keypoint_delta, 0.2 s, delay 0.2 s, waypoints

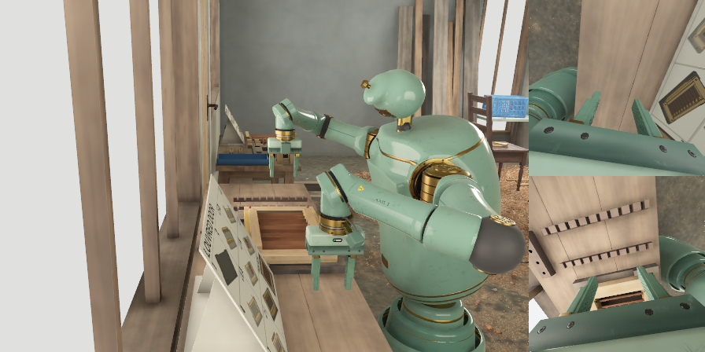R 74 415 1534, 0 100 -1, 100 0 7, 70. L 149 469 867, 0 100 0, -100 0 -7, 56. Base. Camera 553, 1 27 96, 100 -2 0

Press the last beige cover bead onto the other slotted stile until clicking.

R497513508499501503499501503 L499500500501501500501501500 B500501500
